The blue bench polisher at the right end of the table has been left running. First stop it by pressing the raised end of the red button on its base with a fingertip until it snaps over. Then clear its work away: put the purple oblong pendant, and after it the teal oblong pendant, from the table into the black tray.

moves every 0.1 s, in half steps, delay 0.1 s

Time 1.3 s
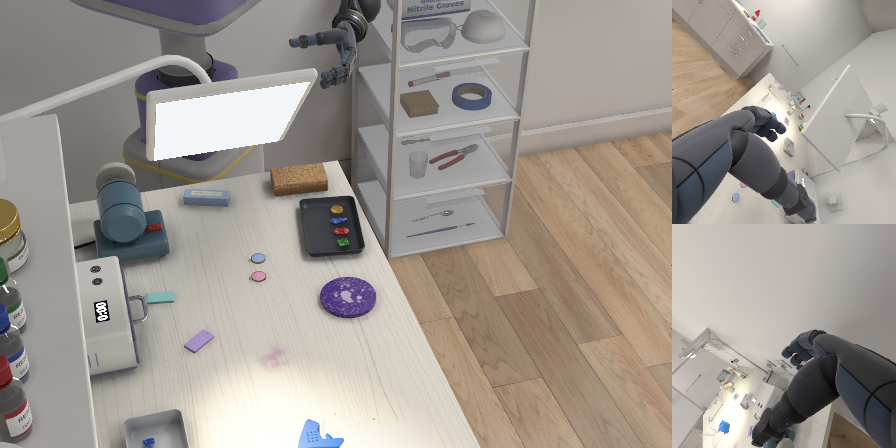C538 R346704688562514423422518440083t517489604i526592607m507592607e356713805 L490709636416506445446475580083t517511604i526408607m507408607e513693752

R499498502 L499498502
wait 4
R500504500 L500502500
R500512500e492512502 L500512500e488522500
R499524502e489526503 L499524502e485536502
R499532502e489536503 L499532502e485546502
R499540502e491538504 L499538502e483550501
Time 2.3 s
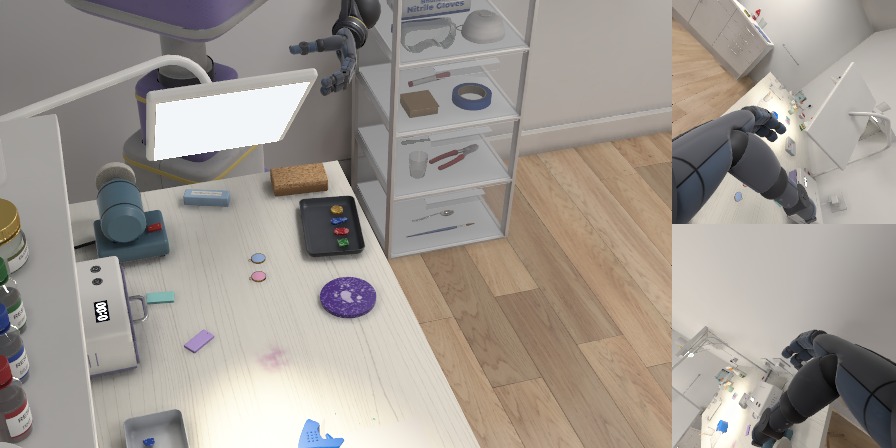C538 R346709688562514423422518440083t517489604i526592607m507592607e354718806 L490714636417506445446475580083t517511604i526408607m507408607e510699752

R499550502e491540504 L499548502e478556498
R499552502e491540504 L500552500e478556498
R500548500e492540502 L499548502e482552499
R500544500e495540501 L499542502e488546500
R499540502e497540501 L499540502e489544498
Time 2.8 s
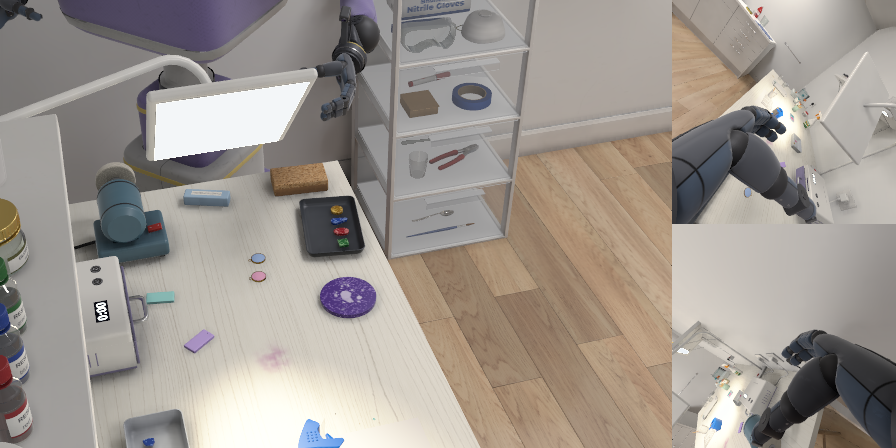C538 R346722688562514423422518440083t517489604i526592607m507592607e352726807 L490727636417506445446475580083t517511604i526408607m507408607e506711752

R499536502e497540501 L500538500e491542499
R499538502e497540501 L500538500e489544498
R500542500e497540501 L499540502e489544498
R500540500e497540501 L499540502e491542499
R499540502e497538501 L501540503e489542498
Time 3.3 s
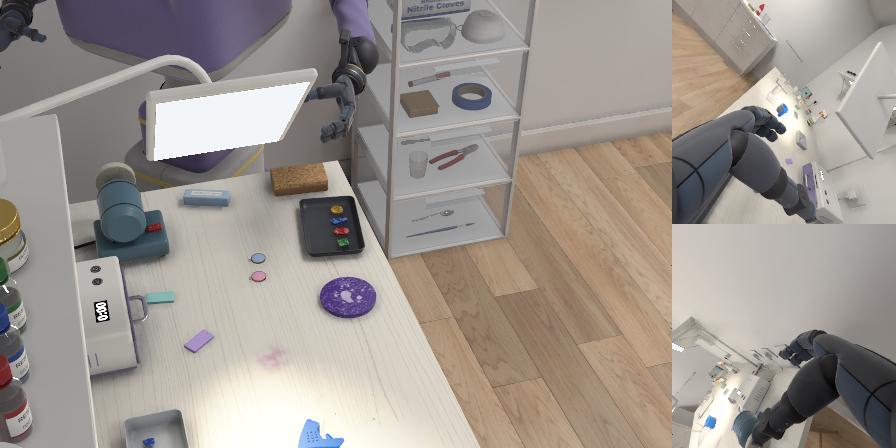C538 R346733688562514423422518440083t517489604i526592607m507592607e352737807 L490738636416506445446475580083t517511604i526408607m507408607e503723752

R499542502e496538502 L501540503e487544499
R499542502e496538502 L499540502e488544497
R501540503e497538501 L500540500e488544497
R501538503e497538501 L500538500e488542497
R500540500e497538501 L499540502e488542497
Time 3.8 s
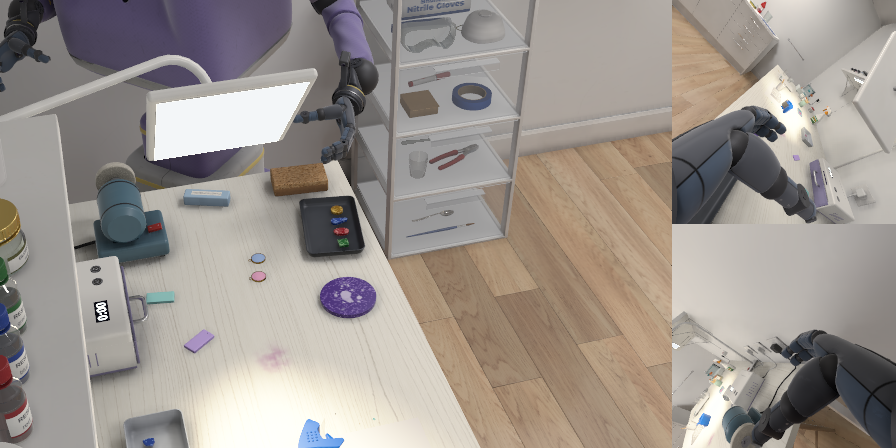C538 R346744688562514423422518440083t517489604i526592607m507592607e351747807 L490750636417506445446475580083t517511604i526408607m507408607e500735751

R500540500e497538501 L499538502e488542497
R499538502e497538501 L501538503e486542496
R501538503e497538501 L501538503e485542498
R501536503e497538501 L501536503e486542496
R501528503e500538500 L499528502e489540498
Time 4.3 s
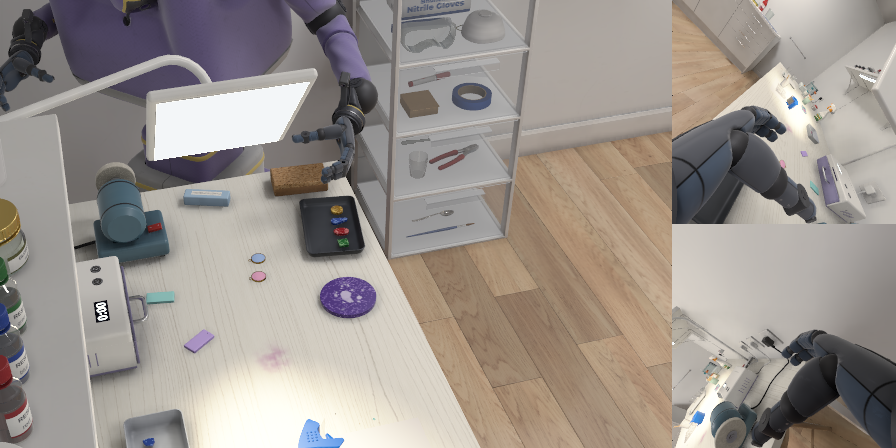C538 R346756688562514423422518440083t517489604i526592607m507592607e350758808 L490761636417506445446475580083t517511604i526408607m507408607e496746751

R499518502e501530498 L499518502e491530499
Re500514500 L501508503e492518498
R502500501
hold
hold
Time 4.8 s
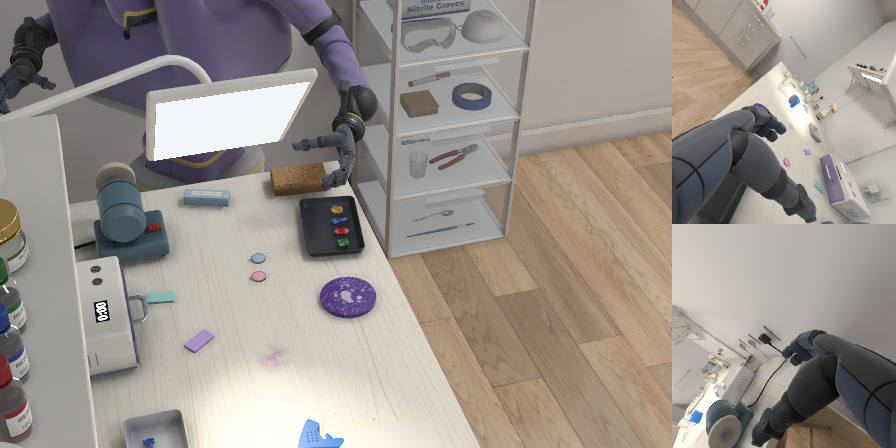C538 R346759688562514423422518440083t517489604i526592607m507592607e350764807 L490764636417506445446475580083t517511604i526408607m507408607e494753751

hold
E457500
hold
hold
hold
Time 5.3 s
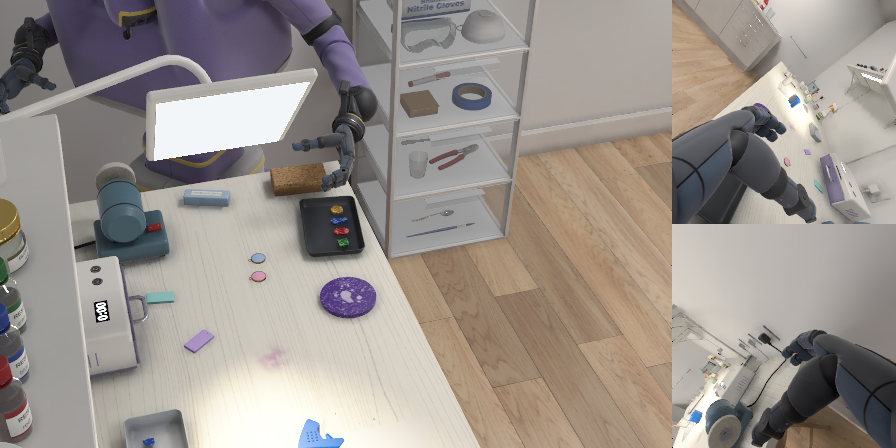C538 R346759688562514423422518440083t517489604i526592607m507592607e350764807 L490764636417506445446475580083t517511604i526408607m507408607e493753751

hold
hold
hold
hold
hold
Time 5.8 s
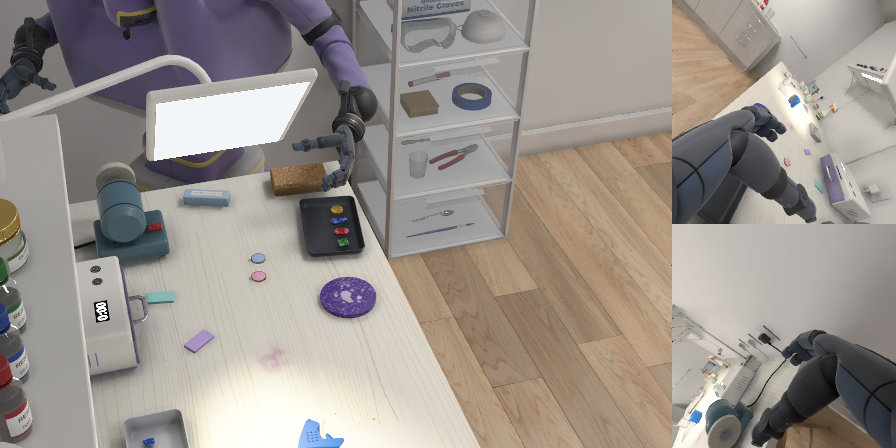C538 R346759688562514423422518440083t517489604i526592607m507592607e350764807 L490764636417506445446475580083t517511604i526408607m507408607e493753751

hold
hold
hold
hold
hold
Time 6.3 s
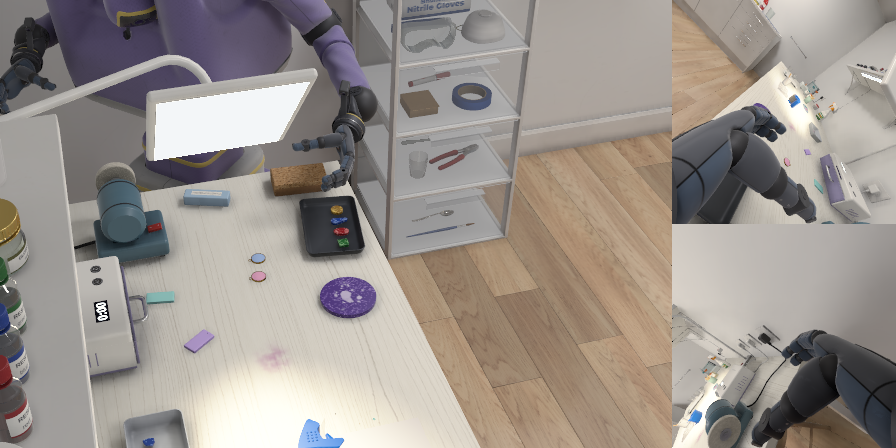C538 R346759688562514423422518440083t517489604i526592607m507592607e350764807 L490764636417506445446475580083t517511604i526408607m507408607e494753751

hold
L493498497499504497500
L480498490496512494500
L462498482490522487500
L445496475485532479500
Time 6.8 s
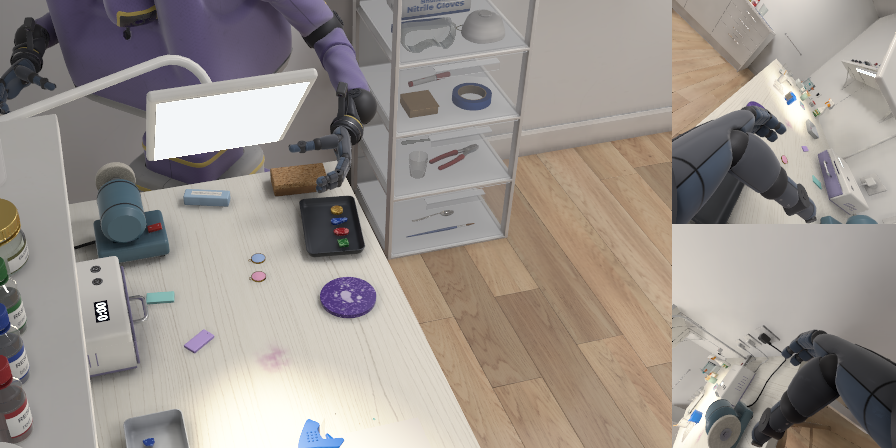C538 R346759688562514423422518440083t517489604i526592607m507592607e350764807 L485764634412509452452481585083t517511604i526408607m507408607e495754747

L432494472481540473500
L421492472474548468500
L414488473466554462500e532518422
L415486476460558460500e536512413
L419486482455560458500e533508408
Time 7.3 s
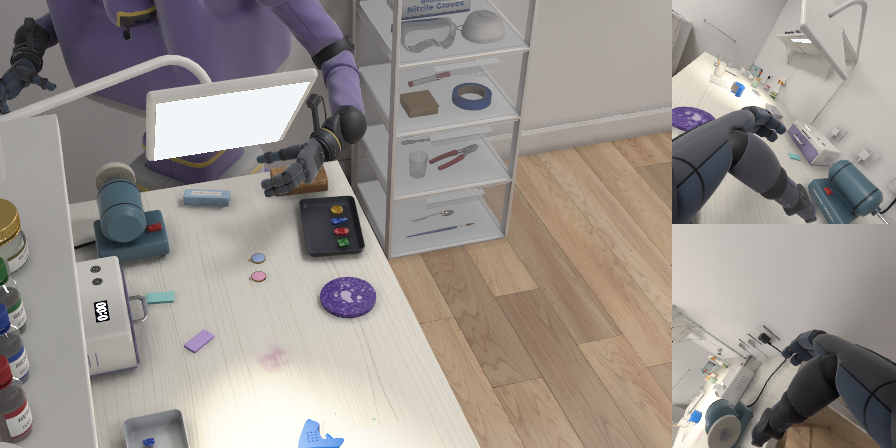C538 R346759688562514423422518440083t517489604i526592607m507592607e350764807 L466763628405528485488511599083t517511604i526408607m507408607e500759733

L426486485448562457500
L437484489446562458500
L451484493445560460500
L464488494446556463500
L476488495449552466500e524476419
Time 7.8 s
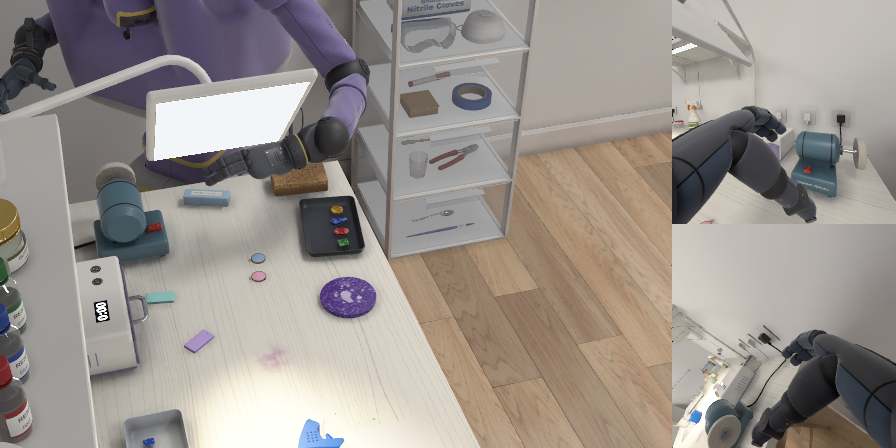C538 R346759688562514423422518440083t517489604i526592607m507592607e350764807 L449762625426566514556549567083t517511604i526408607m507408607e508759703

L485488494455546473500e523474429
L493488495462538478500
L498490495468530483500
L500492496477522486500
L500496500488514493500
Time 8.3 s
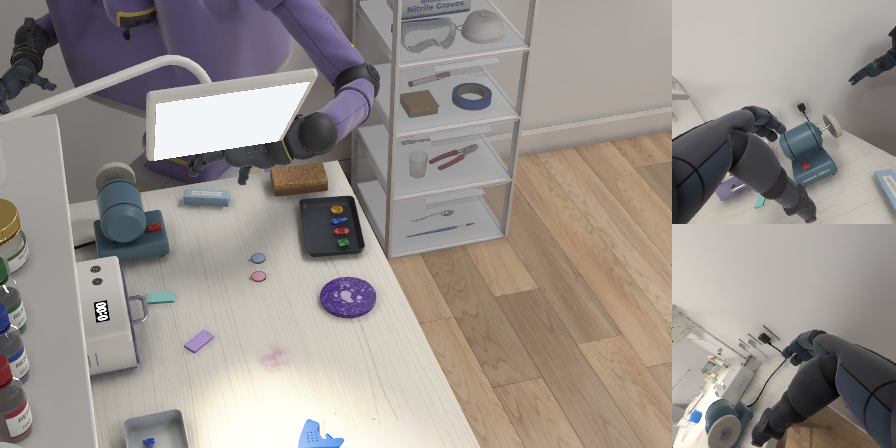C538 R346759688562514423422518440083t517489604i526592607m507592607e350764807 L447760624444582511581551528083t517511604i526408607m507408607e512754691

L502496501
hold
L499496502
hold
hold
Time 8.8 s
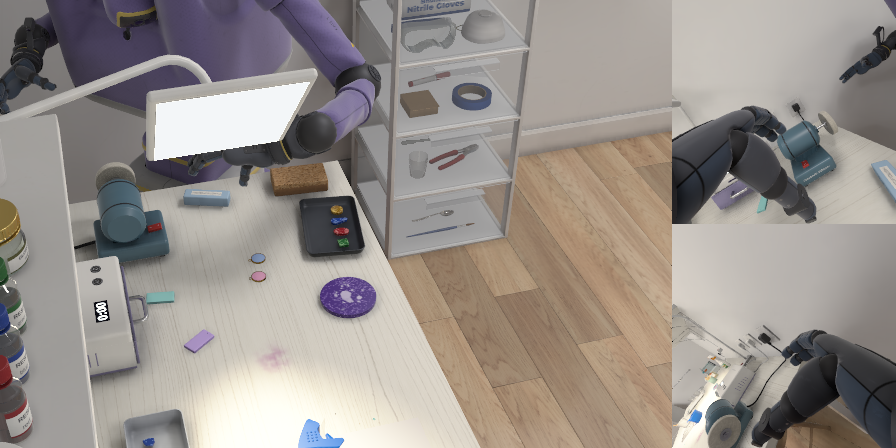C538 R346759688562514423422518440083t517489604i526592607m507592607e350764807 L447760623447584510583550523083t517511604i526408607m507408607e512753688

hold
L500496504
hold
hold
hold
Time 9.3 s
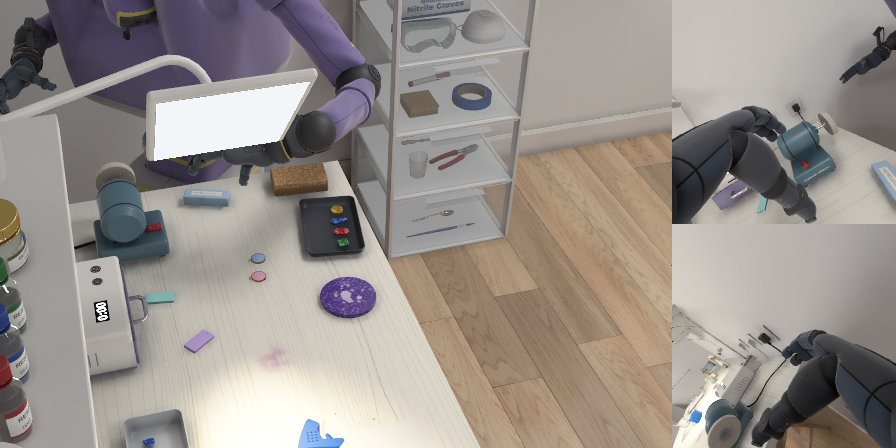C538 R346759688562514423422518440083t517489604i526592607m507592607e350764807 L447760623446584510583550524083t517511604i526408607m507408607e512753688

hold
hold
hold
hold
hold
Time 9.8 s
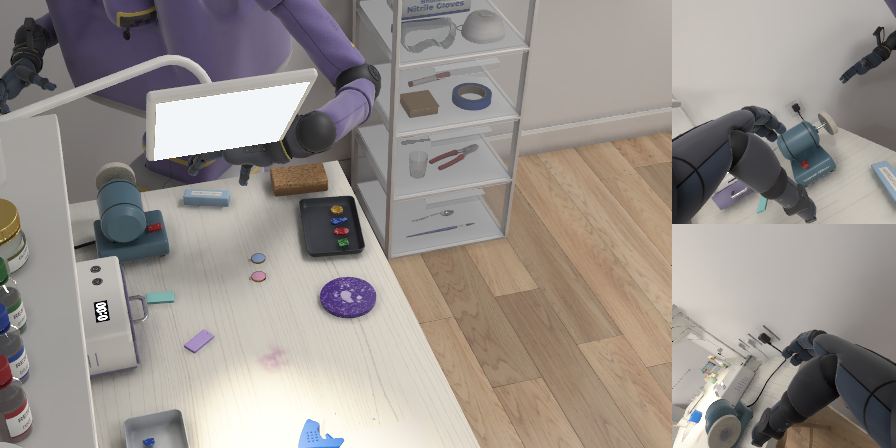C538 R346759688562514423422518440083t517489604i526592607m507592607e350764807 L447760623446584510583550524083t517511604i526408607m507408607e512753688

hold
hold
hold
hold
hold
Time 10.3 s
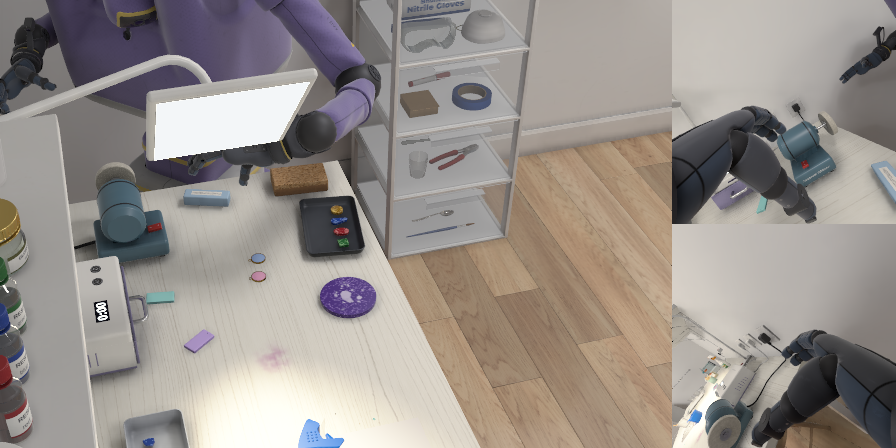C538 R346759688562514423422518440083t517489604i526592607m507592607e350764807 L447760623446584510583550524083t517511604i526408607m507408607e512753688

L493504501t500489501i500512500m500512500
L485512500
L477520497t500487501i500511500m500511500
L474526496t500488500i500511500m500511500
L472530495t500487500i500512500m500512500
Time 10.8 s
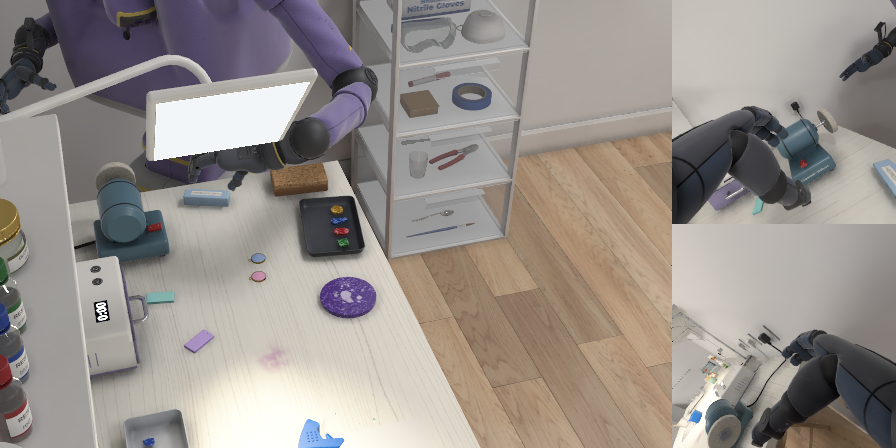C538 R346759688562514423422518440083t517489604i526592607m507592607e350764807 L444764623446584510583550524063t517498606i526420607m507420607e511754688

L471530497t500489500i500512500m500512500
L469528496i500504500m500502500
L469528496t500498500i500504500m500504500
L468528498t500495499i500506499m500503499
L470528499497500501500t501485497i500513497m500508498
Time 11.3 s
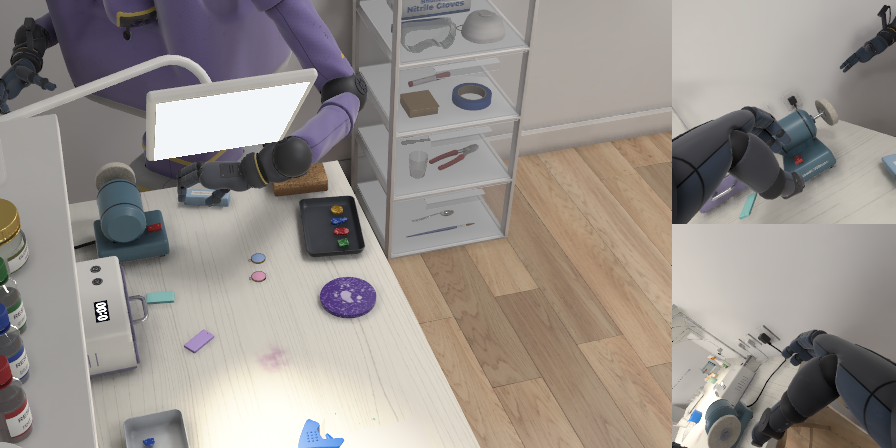C538 R346759688562514423422518440083t517489604i526592607m507592607e350764807 L435773621446584510583550524037t517486606i526433607m507433607e504758686

L468528498498500506500t500496499i500504499m500502499
L467526502496500509500t500504501i500498501m500498501
L468524504495500511500i500495501m500495501
L471520503496500509500
L478518502499500508500
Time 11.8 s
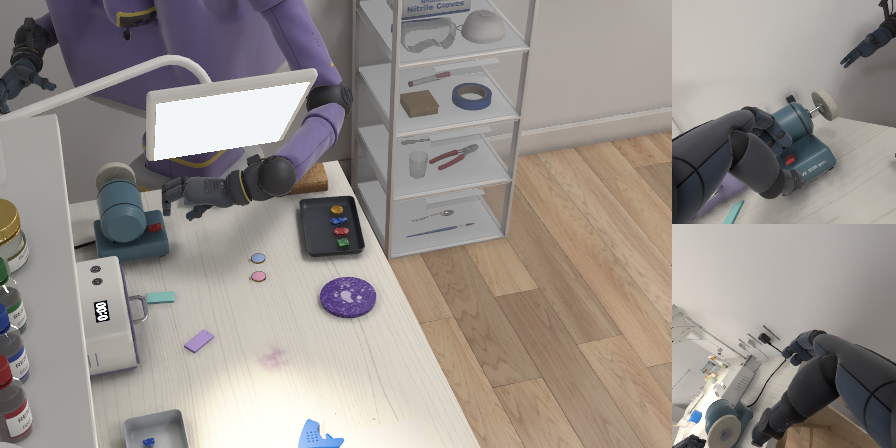C538 R346759688562514423422518440083t517489604i526592607m507592607e350764807 L427781621440580508579557522036t517485606i526434606m507434606e497763687

L487516501
L493512501
L497510501
L501510503
L503512503
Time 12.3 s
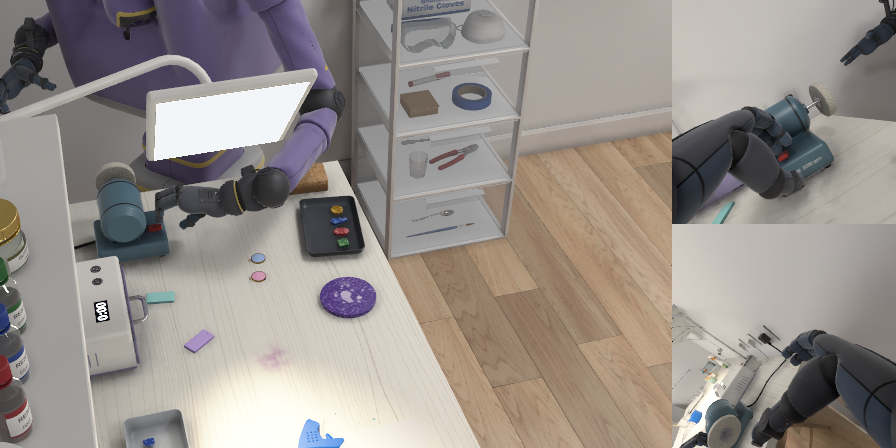C538 R346759688562514423422518440083t517489604i526592607m507592607e350764807 L425785621439579508578558522037t517486606i526433606m507433606e494764687

L505512504
L507510505
hold
L503504503
Lm500503500
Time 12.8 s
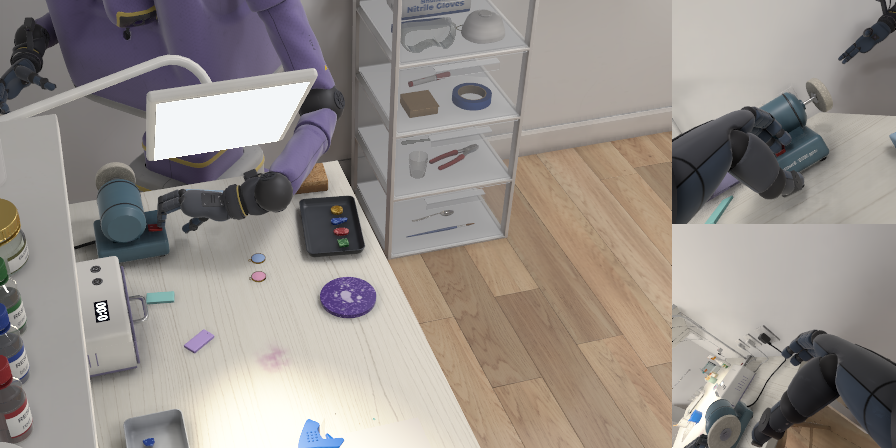C538 R346759688562514423422518440083t517489604i526592607m507592607e350764807 L426787621438578508578559522039t517486606i526431606m507431606e494764688

hold
Lm500504500
hold
Lm500505500
hold
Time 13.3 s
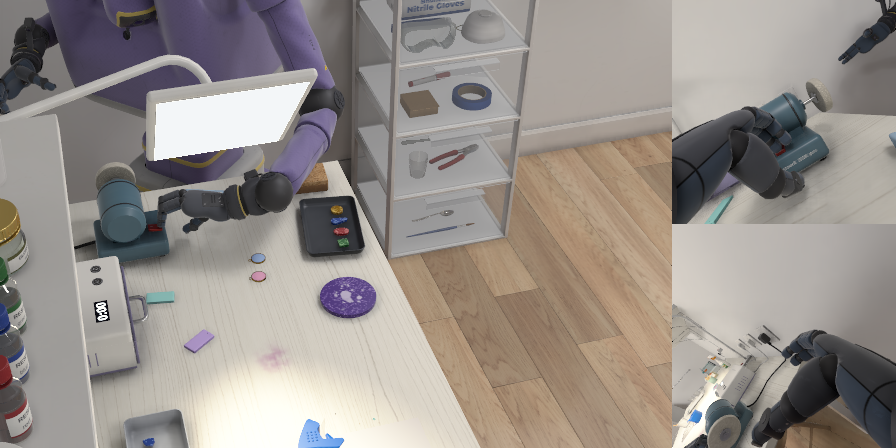C538 R346759688562514423422518440083t517489604i526592607m507592607e350764807 L426787621438578508578559522039t517486606i526431607m507431607e494764688

Lm500506500
hold
Lm500506500
Lm500507500
L503494503
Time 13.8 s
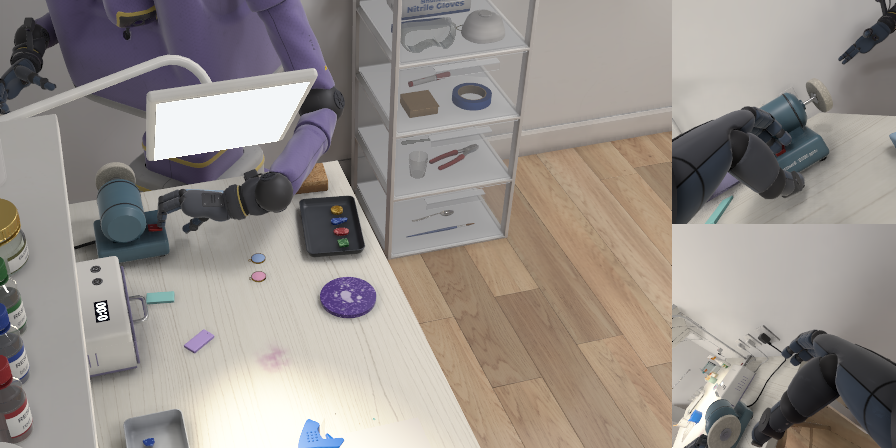C538 R346759688562514423422518440083t517489604i526592607m507592607e350764807 L426787621438578507578559522039t517486606i526432607m507432607e494764688

L506482502
L516468502501496498500
L532460502501492498500m500500499
L535464493503484499500m500499500
L529472477507472499500m500498500
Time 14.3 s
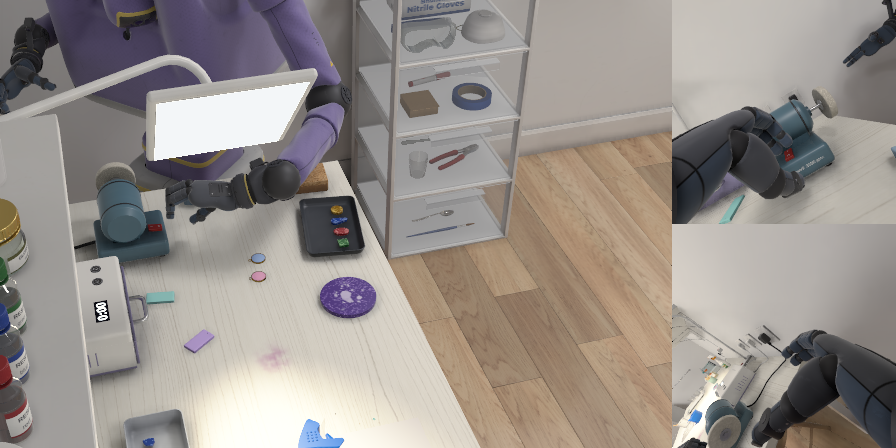C538 R346759688562514423422518440083t517489604i526592607m507592607e350764807 L431780621439579506577558526036t517486606i526435606m507435606e498763689

L520480467510464497500
L513486464510462496500
L509490463510462496500
L507492462508462497500
L504494463508464497500
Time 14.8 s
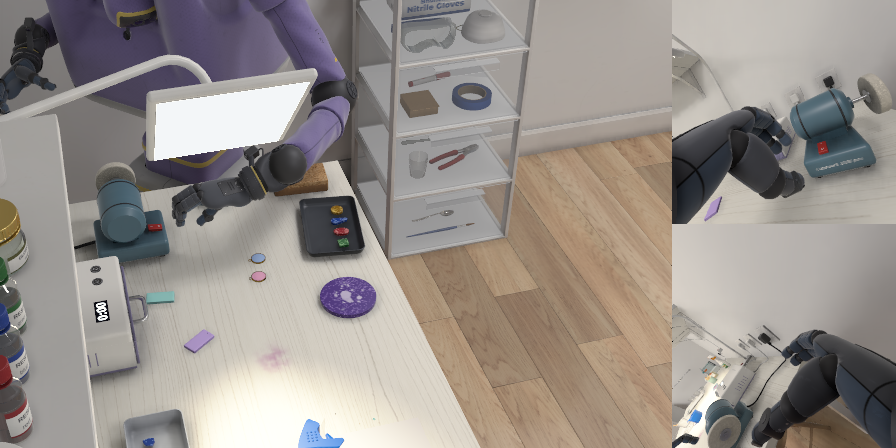C538 R346759688562514423422518440083t517489604i526592607m507592607e350764807 L435776610442581491564552557037t517486606i526434606m507434606e500762693

L503496462510464497500
L503494460510462496500
L503494462509462495500
L503496462508462497500
L503498462510462497500
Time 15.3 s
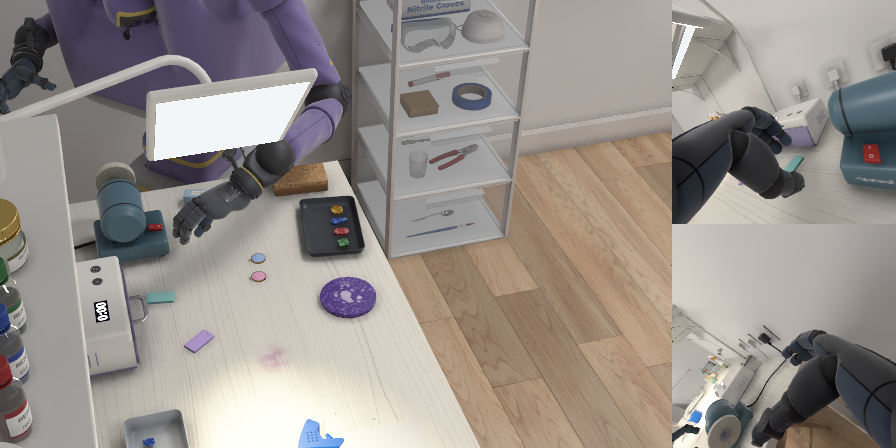C538 R346759688562514423422518440083t517489604i526592607m507592607e350764807 L436776599449584479542545579037t517486606i526434606m507434606e495765692

L503498462510462496500e435524491
L501498461509462495500e427522489
L501500461509462495500e426518485
L503500462510464496500e428512481
L503500462510464496500e441504476
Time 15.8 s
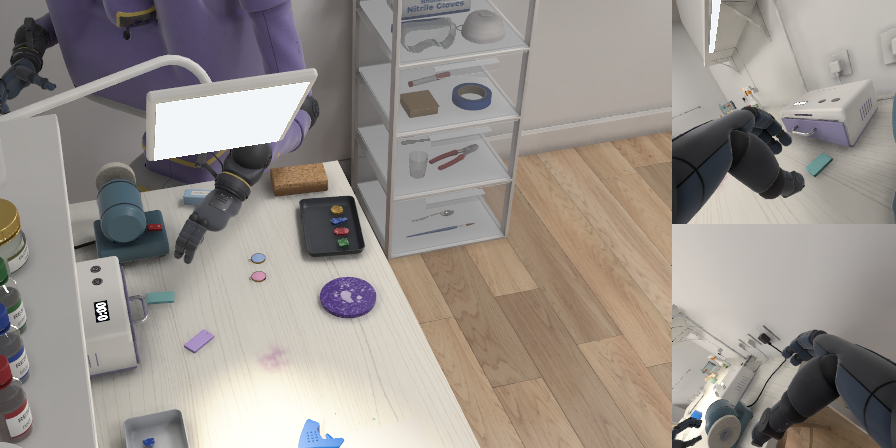C538 R346759688562514423422518440083t517489604i526592607m507592607e350764807 L437776587460587471513536592037t517486606i526434606m507434606e477770688

L503500462509462495500e460496471
L503500460509462495500e473494465
L501500460508462497500e478490459
L501502460509462495500e469488459
L503502460509462495500e468484457
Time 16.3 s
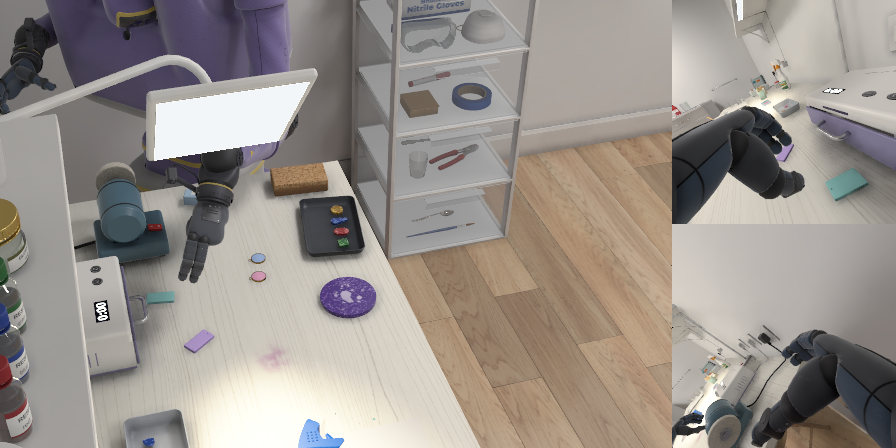C538 R346759688562514423422518440083t517489604i526592607m507592607e350764808 L437777577473591467484529594037t517486606i526434606m507434606e470768681

L501502461510464497500e465482453
L503500462508464497500e471478449
L501500461509464495500e469472448
L503500460509462495500e473466444
L501502461508464497500e469464444
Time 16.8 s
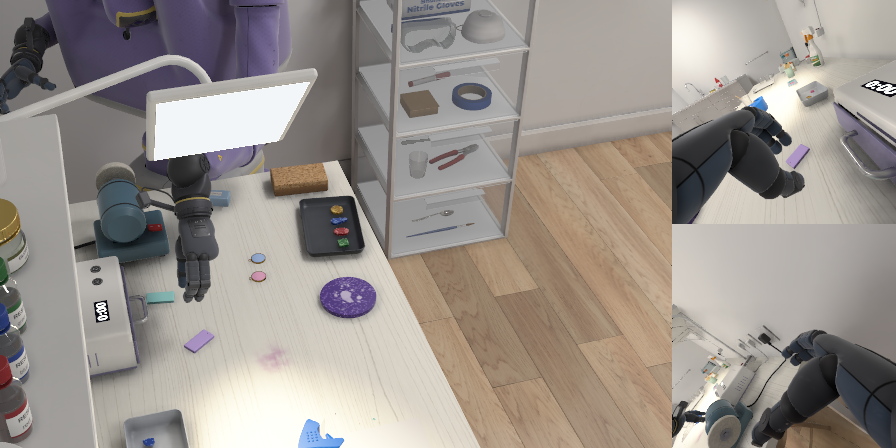C538 R346759688562514423422518440083t517489604i526592607m507592607e350763808 L438778564488594469451522584037t517486606i526434606m507434606e461761666

L502502464508466497500e462462450
L501500472508474497500e465464458
L499498480505480498500e478468465
L500498489503488499500
L502498496
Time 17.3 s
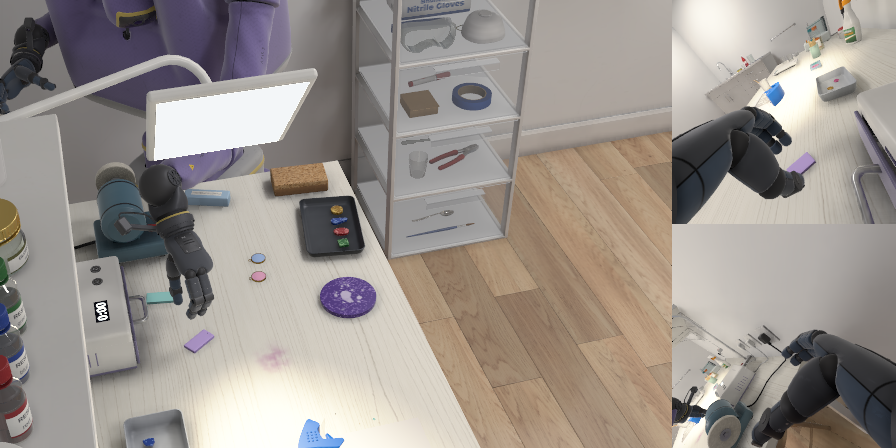C538 R346759688562514423422518440083t517489604i526592607m507592607e350763808 L439779557497596472433519572037t517486606i526434606m507434606e454753656

hold
hold
hold
hold
hold
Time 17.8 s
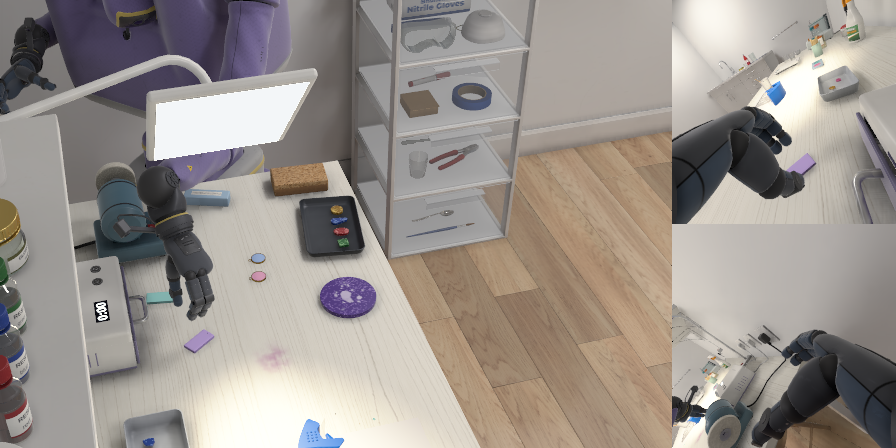C538 R346759688562514423422518440083t517489604i526592607m507592607e350763808 L439780557497596472433518572037t517486606i526434606m507434606e454753656

hold
hold
hold
hold
hold
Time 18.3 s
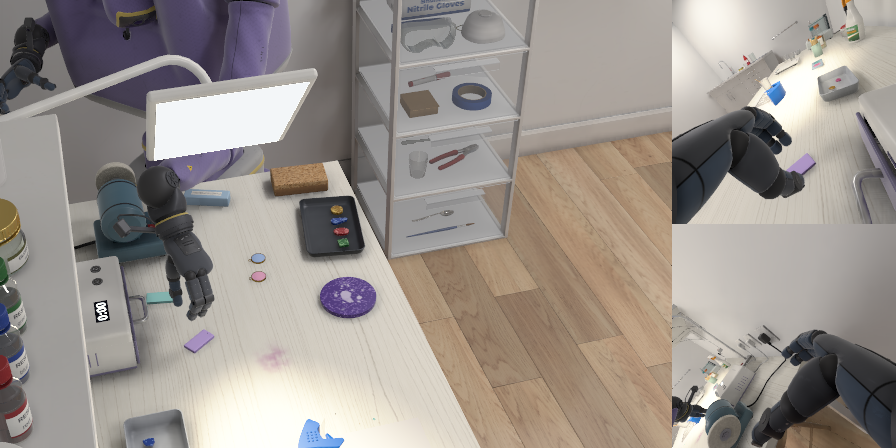C538 R346759688562514423422518440083t517489604i526592607m507592607e350763808 L439780557497596472433518572037t517486606i526434606m507434606e454753656

hold
L505502498507496499500
L508512490516494498500
L512522481524492499500
L515528478530490500500
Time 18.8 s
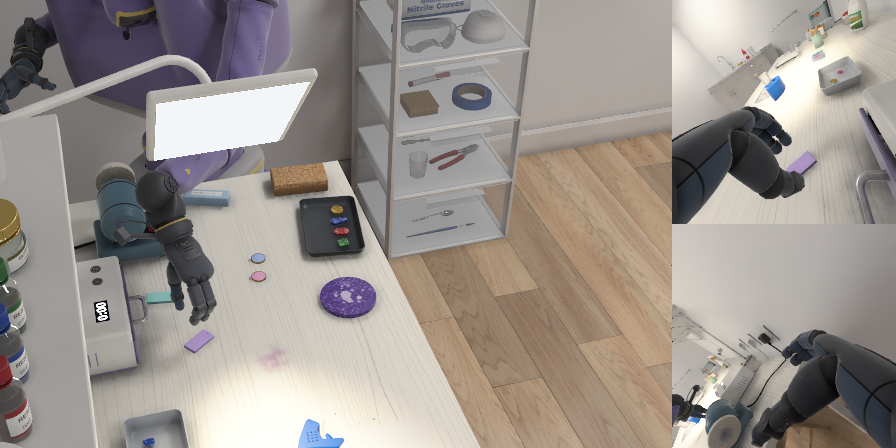C538 R346759688562514423422518440083t517489604i526592607m507592607e350763808 L441783554499599483430511571037t517486606i526434606m507434606e451747651

L514526482529492499500
L511524489520494498500
L508526497512496498500
L504526502506498500500
L501522503
